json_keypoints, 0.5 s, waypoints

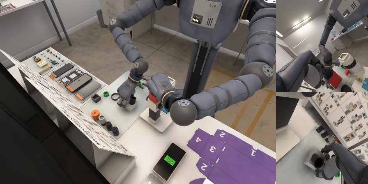R 552 -179 38, -1 -21 -98, 100 -5 0, 53, tips 15 12 125, 24 79 126, 6 79 125, -10 40 63, -22 39 57. L 557 4 265, -27 -51 -82, 50 65 -57, 0, tips 21 -44 80, 18 -47 124, 6 -44 74, -10 -40 66, -22 -39 60. Base. Camera 942 232 754, -50 -42 -75, -59 80 -5
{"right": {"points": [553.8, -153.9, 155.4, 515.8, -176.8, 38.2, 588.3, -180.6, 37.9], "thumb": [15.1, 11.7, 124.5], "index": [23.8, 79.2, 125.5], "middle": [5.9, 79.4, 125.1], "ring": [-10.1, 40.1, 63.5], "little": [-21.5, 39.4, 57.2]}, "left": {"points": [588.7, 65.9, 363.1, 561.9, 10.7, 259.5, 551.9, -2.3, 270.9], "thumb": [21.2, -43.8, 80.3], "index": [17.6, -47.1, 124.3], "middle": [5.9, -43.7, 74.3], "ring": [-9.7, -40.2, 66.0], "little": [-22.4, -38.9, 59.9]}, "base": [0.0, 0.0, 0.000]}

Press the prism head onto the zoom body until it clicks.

{"right": {"points": [554.1, -153.8, 187.1, 523.6, -177.1, 69.8, 581.2, -180.1, 69.5], "thumb": [17.1, 41.7, 118.5], "index": [22.8, 63.2, 122.6], "middle": [5.9, 64.4, 121.1], "ring": [-10.0, 40.1, 59.0], "little": [-20.4, 40.7, 54.2]}, "left": {"points": [589.0, 66.0, 362.9, 562.2, 10.8, 259.3, 552.1, -2.2, 270.7], "thumb": [21.7, -44.6, 81.1], "index": [17.5, -48.0, 124.9], "middle": [5.9, -43.4, 74.2], "ring": [-9.8, -40.3, 66.2], "little": [-22.2, -39.0, 60.5]}}
